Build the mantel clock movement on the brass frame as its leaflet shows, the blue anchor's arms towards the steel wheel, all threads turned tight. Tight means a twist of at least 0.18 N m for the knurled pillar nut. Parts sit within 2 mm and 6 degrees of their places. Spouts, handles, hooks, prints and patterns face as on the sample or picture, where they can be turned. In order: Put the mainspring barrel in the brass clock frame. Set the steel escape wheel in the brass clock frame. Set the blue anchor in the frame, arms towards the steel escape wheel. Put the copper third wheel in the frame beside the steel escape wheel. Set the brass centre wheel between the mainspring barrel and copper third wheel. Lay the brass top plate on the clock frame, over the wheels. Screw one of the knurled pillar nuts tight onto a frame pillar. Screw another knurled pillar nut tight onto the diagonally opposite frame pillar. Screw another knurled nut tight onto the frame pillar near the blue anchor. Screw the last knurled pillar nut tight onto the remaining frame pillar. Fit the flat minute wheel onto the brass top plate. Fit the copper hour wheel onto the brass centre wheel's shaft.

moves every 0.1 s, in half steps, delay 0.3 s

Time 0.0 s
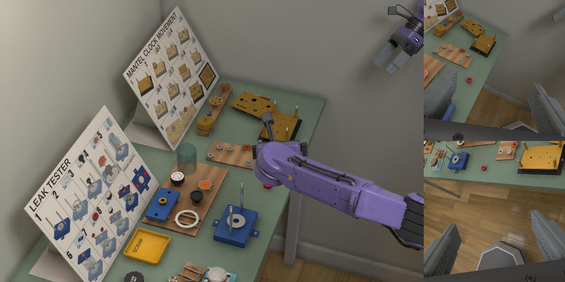C541 R623799665438570465488536593094e668716614 L543785568517550585598484490094e598745469

hold
B500500503
B500500512
B500500525
L499500496 B500500539
B500500551
R496498495 B500500561
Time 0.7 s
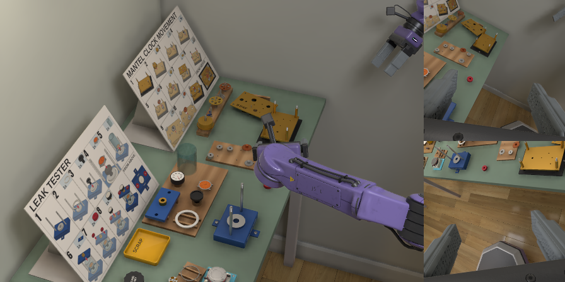C541 R620799663439570463485536592094e666716613 L543785564514550585598484493094e600745466

L501500496 B500500568
B500500574
B500500579
B500500582
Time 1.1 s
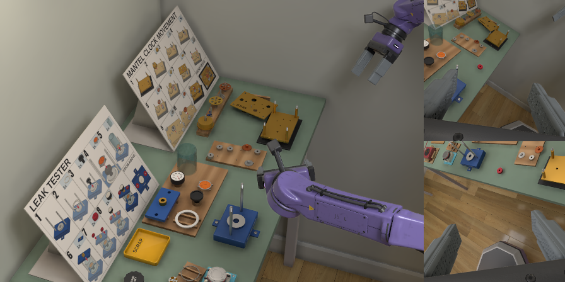C541 R605799652445570455472536589094e659716610 L542785543502550587599484506094e611745456

L501498498 B500500582
B500500580
B500500575
L501500502 B500500569
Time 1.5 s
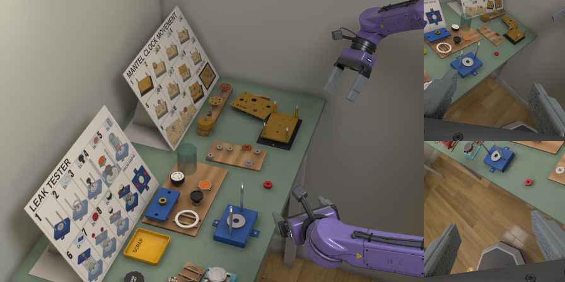C541 R585799630457570444453536581094e648716601 L549785510483550585595484528094e634745441

B500500561
B500500551
L499500502 B500500540
R501500504 L499500504 B500500527
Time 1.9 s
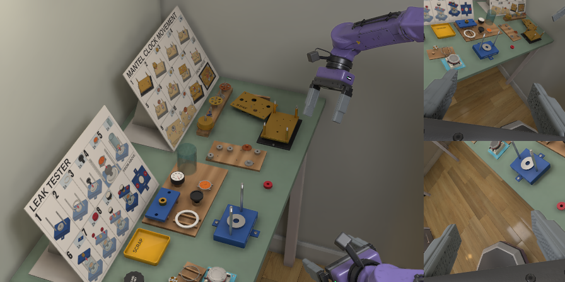C541 R571799606470570436437536569094e638716591 L561785481466550580587484547094e660745431

B500500514
L497498505 B502500504
R499502504 L497498505 B509500500
R499502502 B519500499
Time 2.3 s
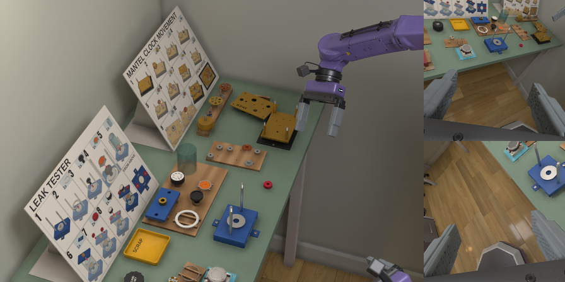C541 R567799593476570433430536562094e634716584 L569785468457550576581484556094e675745429

B529500499
B537500500
B546500500
B553500500
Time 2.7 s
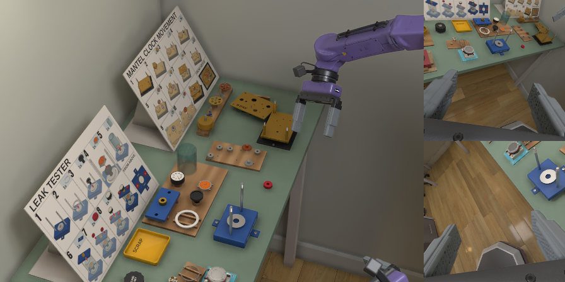C541 R563798593476570433430536562094e630716583 L565784467457550575581485556094e672745428

R498500501 B560500500
B565500500
B569500500
B572500500
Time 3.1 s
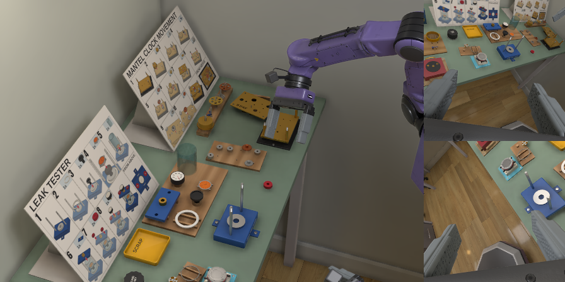C541 R544799587476570433430536562094e613716578 L546785461457550575581484556094e655745423

B574500501
B574500501
B573500500
B570500500
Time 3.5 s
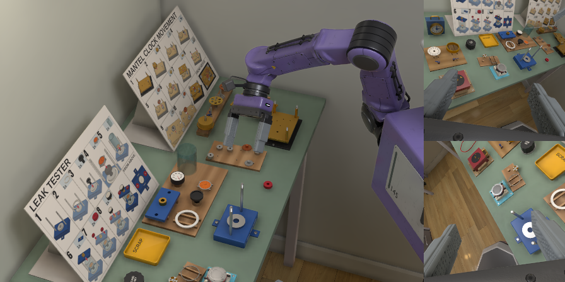C541 R516799578476570433430536562094e587716570 L518785453457550575581484556094e629745414

B567500500
B562500500
B556500500
B549500500
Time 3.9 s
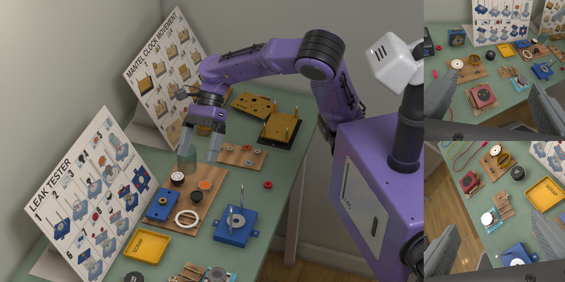C541 R487799569477570433430536562094e558716561 L490785444457550575581484556094e600745406

B541500500
B533500500
B523500500
B514500500
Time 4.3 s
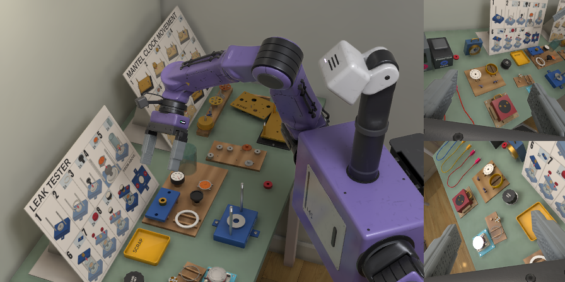C541 R466799563477570433430536562094e536716554 L469785438457550575581484556094e578745399

B505500498
B500500490
B499500476
R503500503 L501498504 B500500459
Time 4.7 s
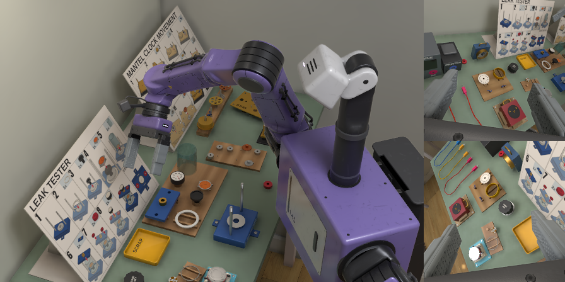C541 R458799560477570433430536562094e525716551 L460785435457550576581484556094e567745396

R497502505 B500500446
L493502506 B500500435
R499500504 B500500428
L501498504 B500500423
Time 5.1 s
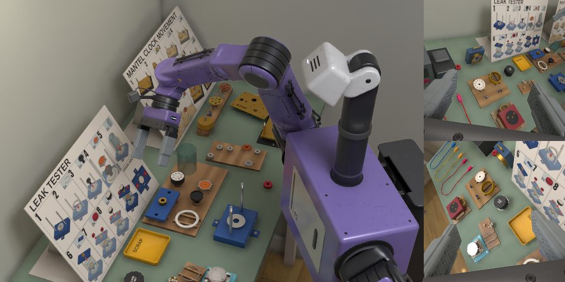C541 R462799570471570435435536567094e528716554 L455785445463550579585484550094e560745397

B500500422
B500500424
R500500500 B500500428
B500500436
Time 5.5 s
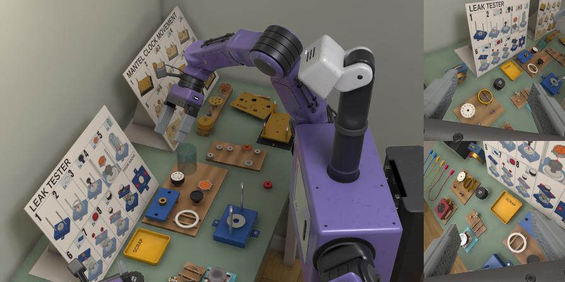C541 R477799597457570443453536580094e538716567 L441785478483550585595484529094e529745407

L501500498 B500500446
B500500460
B500500474
R499500496 L500500494
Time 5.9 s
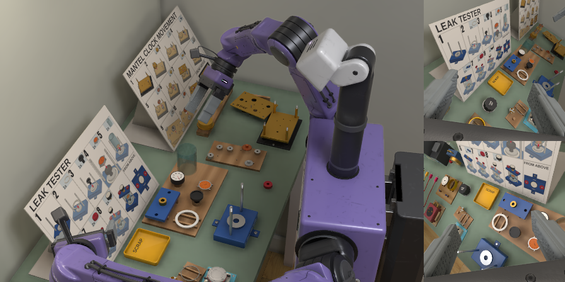C541 R492799614448570451467536587094e546716574 L435785502497550587598484512094e513745416

R496500495
hold
hold
hold
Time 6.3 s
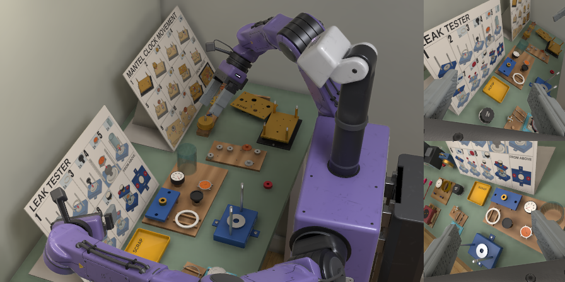C541 R498799620445570455473536589094e550716576 L434785511503550587599484506094e505745422

hold
R501504512502504499486
R498510523504510499500
R499518548507522496500
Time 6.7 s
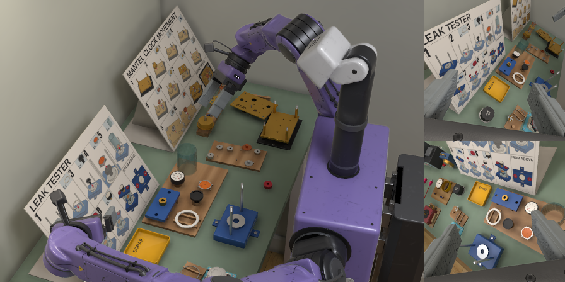C541 R497799619445570455473536589094e550716576 L435785511503550587599484506094e505745422

R499528569510532493500e468516505
R500534587514540490500e460520507
R501538596516542489500e455524509
R499538598515544487500e456526513
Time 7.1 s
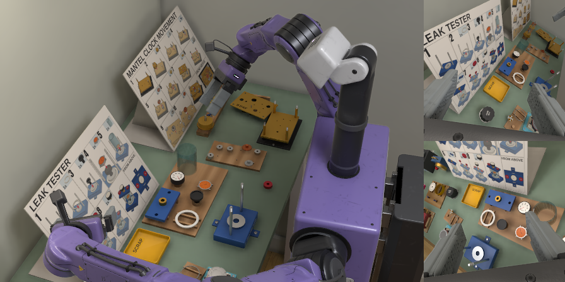C541 R497801624443572461480534592080e549717577 L435785511503550587599484506094e505745422

R502538599515544487500e454530513
R502538599514544485500e459528518
R504538599514544485500e470520525
R504538601513546486500e471522529
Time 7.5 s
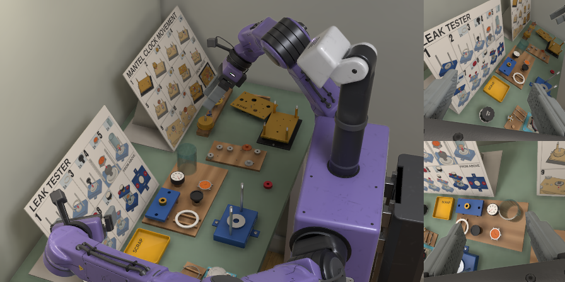C541 R497807640441578481505527596080e542720579 L434785511502550587599484506094e505745422

R506538600512546484500e464530527
R506538600510546485500e455540525
R506538598510546483500e453546524
R505538596510546483500e451550527
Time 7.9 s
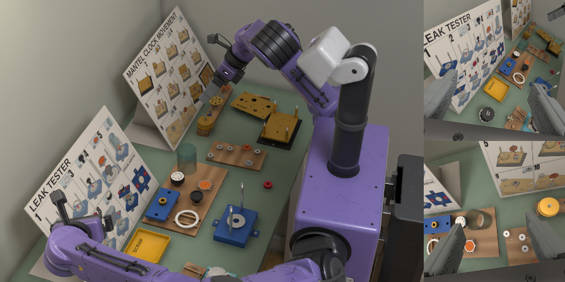C541 R497813656445584502531518593080e536724583 L434785511502550587599484506094e505745422

R507536596510544483500e452554528
R508536593508544483500e455556532
R509534587506540484500e460556535
R506528569504532486500e469548528
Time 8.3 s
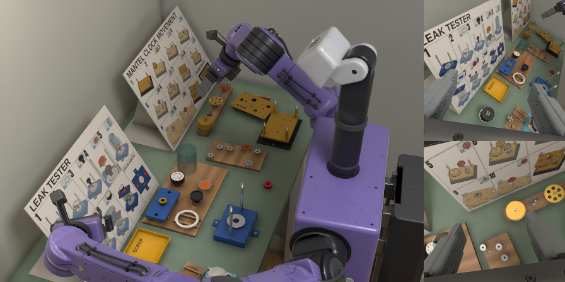C541 R498820673457588519556510582080e529731588 L434785511502550587599484506094e505745422

R504518549504524491500
R503510526
hold
hold
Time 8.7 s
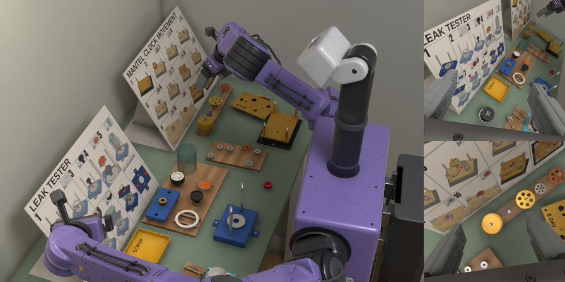C541 R499826688471591530574501567080e521742595 L434785511502550587599484506094e505745422

R500498500
hold
R498498501
R500490500
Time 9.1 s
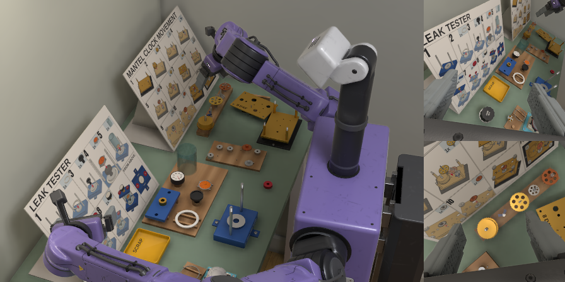C541 R499826689472591532576500565080e520743595 L435785511503550587599484506094e505745422

R502478501
R513456509
R524438518
R545424533e523472516
R561420547e529472527
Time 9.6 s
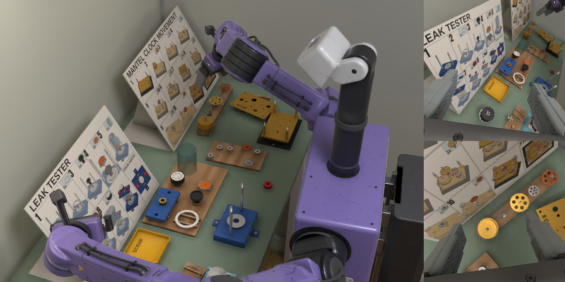C541 R499825689472591532576500565080e521742595 L434785511503550587599484506094e505745422

R572418554e534472538
R575420557e538470543
R569424553
R561434545
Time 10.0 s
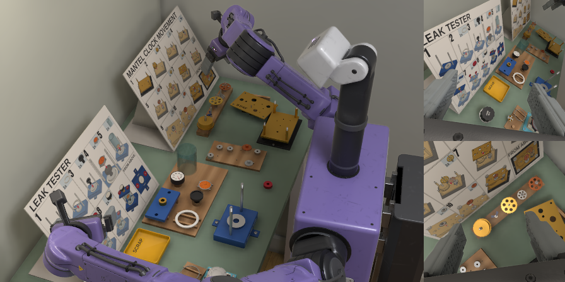C541 R505813694472591532576500566080e524737597 L434785511503550587599484506094e505745422

R545452533
R529468523
R514484513
R506492505
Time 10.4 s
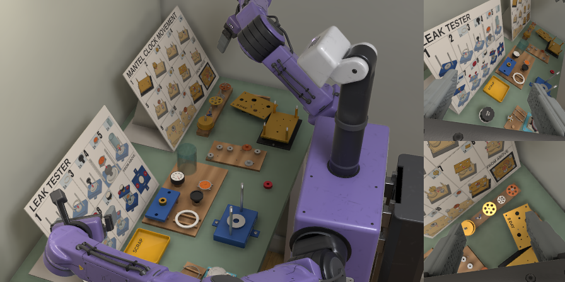C541 R517800703472591532576500566080e531732604 L435785511503550587599484506094e505745422

hold
hold
hold
R500500500
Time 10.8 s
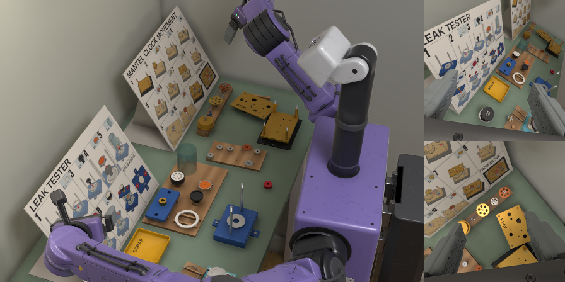C541 R521796706472591532576500566080e533731606 L435785511503550587599484506094e505745422

R500502500499500498500
R501506498499496496500
R504512493498492492500
R507518490496484487500
R510524485494478481500
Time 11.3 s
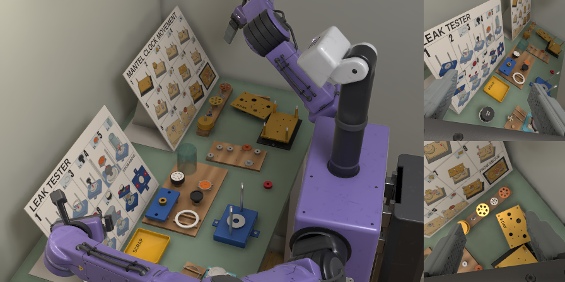C541 R521796706473591531575500566080e533731606 L435785511503550587599484506094e505745422

R511530482491472478500
R516536477490466474500
R522540475487460468500e498510513
R527542471486454465500e500510515
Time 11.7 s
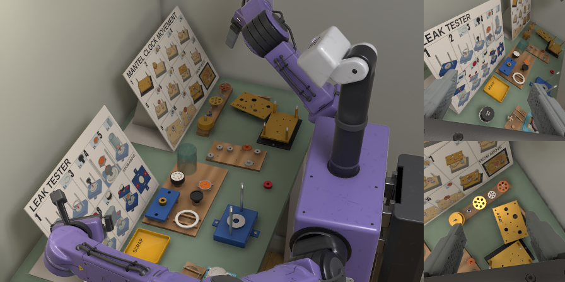C541 R522799704478594527569495572080e533732607 L435785511503550587599484506094e505745422

R533544470483448461500e499510517
R538544466479442458500e496512516
R546542466475436455500e495516518
R550540465472430452500e495518520
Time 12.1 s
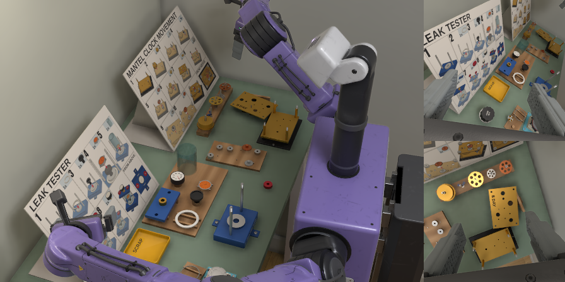C541 R526806700490598516548490587080e532733609 L434785511503550587599484506094e505745422

R559534466467426449500e493520521
R564526469460420447500e494520523
R569518474455418444500e495522524
R574510481448416442500e495524526
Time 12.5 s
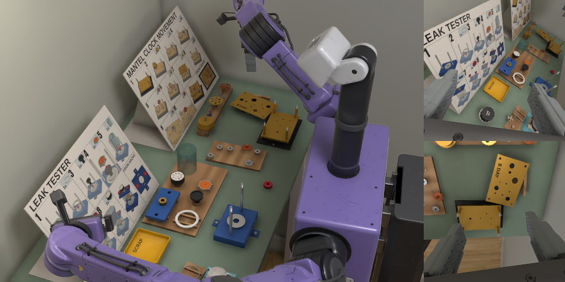C541 R534813694513599503510496599080e531736611 L434785511503550587599484506094e505745422

R574498489442414442500e495526526
R574486497435414440500e495528526
R571472508428414438500e495530526
R566460518422416433500e496532528
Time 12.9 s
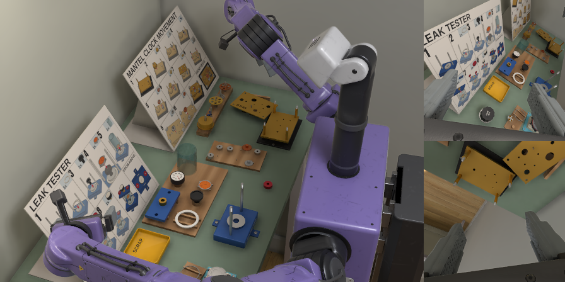C541 R546816690547588492465527590080e530739615 L435785511503550587599484506094e505745422

R556450529419422430500e498532530
R547442539418428426500e500530529
R537436548418436424500e505528530
R528434552421444423500e508522529
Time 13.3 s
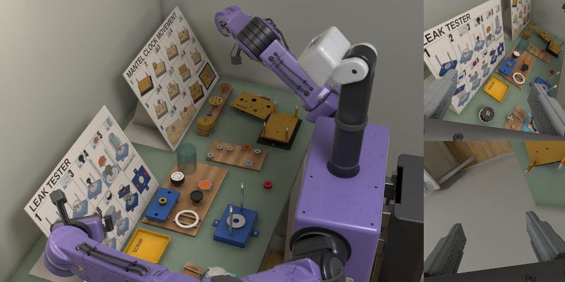C541 R557811691580560493449574544080e530744620 L435785511503550587599484506094e505745422

R518438553428452423500e513518532
R509446554438458424500e520512532
R500460552448458428500e528504533
R491478548460456435500e537496535
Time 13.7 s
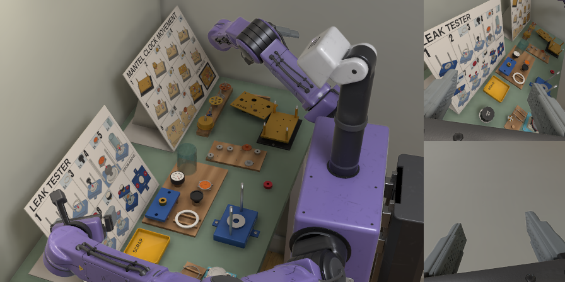C541 R564799701599513510489598483080e531749626 L434785511503550587599484506094e505745422

R479500542472448446500e545488535
R462522534480438460500e554482534
R438540524487426477500e559478533
R409552510493416496500e568476532
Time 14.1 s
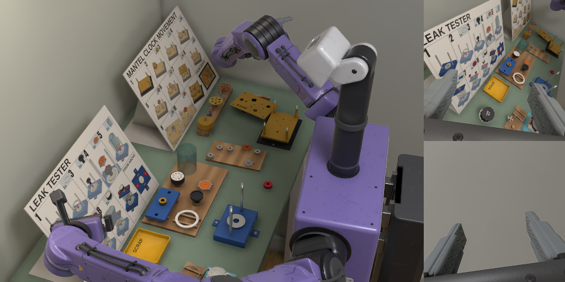C541 R563794708593483531529587461080e535750631 L434785511503550587599484506094e505745422

R378558490496404514500e572478531
R346554465498396530500e575482530
R315542435499388548500e578488532
R287522399496384566500e581498535
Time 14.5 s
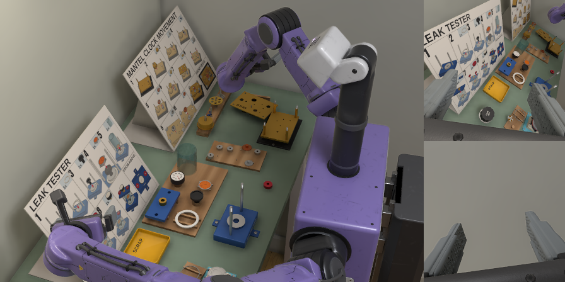C541 R552801712569475568555579473080e544747636 L435785511503550587599484506094e505745422

R269496359489380584500e586512539
R270468325477388598500e589534547
R299450325464408598500e586558552
R346444355449434583500e582584553
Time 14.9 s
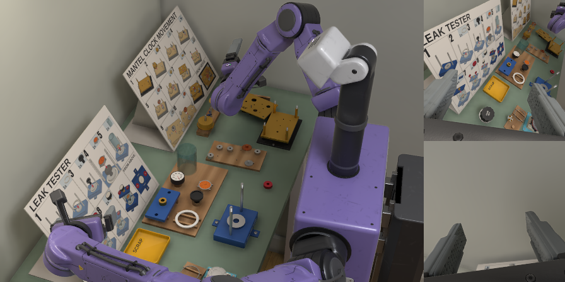C541 R521808700518489598538593503080e556744642 L434785511503550587599484506094e505745422

R391452403441456561500e577598549
R426464445434468546500e579608542
R451488468423474537500e580610531
R469526473408476533500e583614522
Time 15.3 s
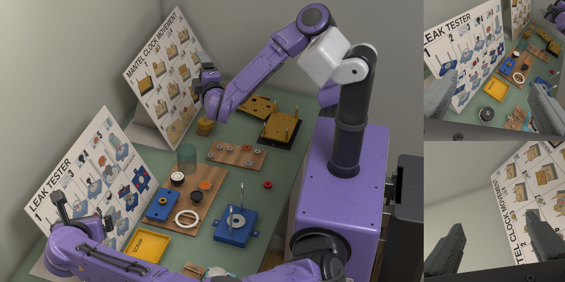C541 R487800670466510594482597483080e573757652 L434785511503550587599484506094e505745422

R482572453382476532500e586608510
R493608419358478535500e587602498
R503612380338486539500e590580488 Le502498499
R509582360329496541500e593560481
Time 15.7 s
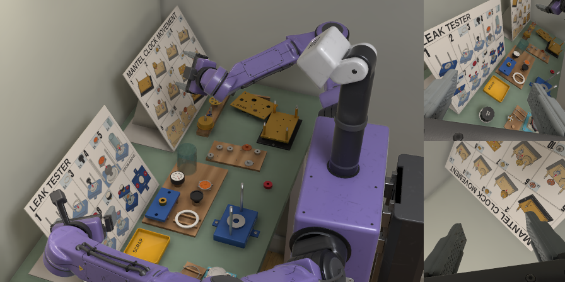C541 R480800666451540578471577443080e582770656 L435785511503550587599484506094e505745422

R515530364326510546500e592538473
R512468392329524550500e593520469
R508414435340536553500e588502466
R504374478352544556500e577486465
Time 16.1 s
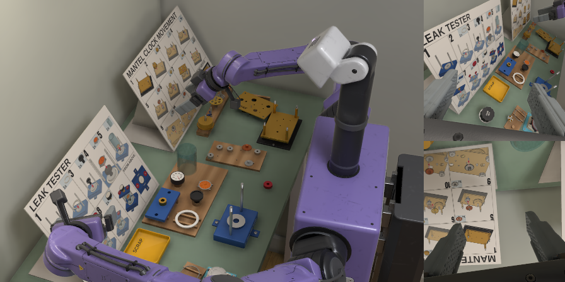C541 R481817647435573519468496405080e596785655 L435785511503550587599484506094e505745422

R498350513362548557500e566474468
R492340538374550555500e549468475
R486342554382550553500e529466483 Le501498502
R484358567389550549500e512472492 Le502500501
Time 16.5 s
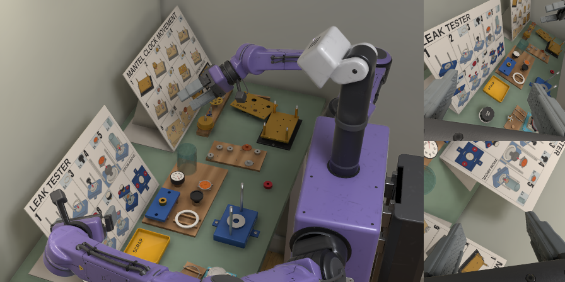C541 R483803636414546477468416455080e612786650 L435785511503550587599484506094e505744422

R482384576394550543500e500478500
R484416582397550534500e487484506
R486452581400550523500e482486509
R489490578403550511500e479494512
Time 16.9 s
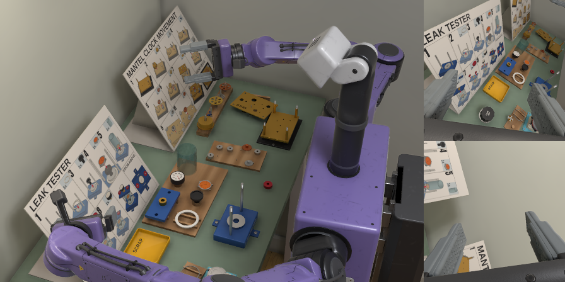C541 R480775647401500490497405532080e618780647 L435785511503550587599484506094e505744422

R491526569406550500500e475492514
R496558557410548491500e471496515
R503584541413544479500e477498513
R513602523417540472500e476498511
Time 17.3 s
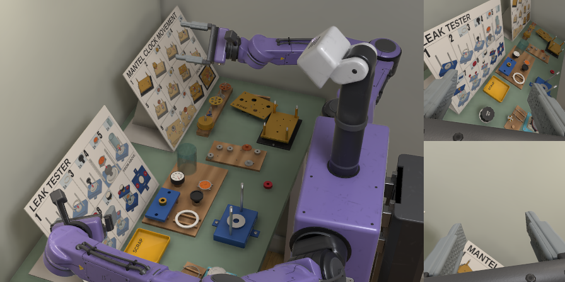C541 R478768658402492517518432571080e616778648 L435785511503550587599484506094e505744422

R524610505422536467500
R535610492429534462500
R546604480436530458500
R556594471442528458500
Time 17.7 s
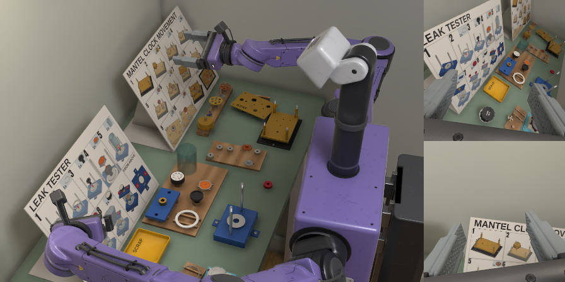C541 R479782665410517539533470590080e612778650 L434785511503550587599484506094e505744422

R565582466448524459500e501488498
R573568464453524461500e511486495
R578556467460524464500e512484492
R580542468467524466500e516486491
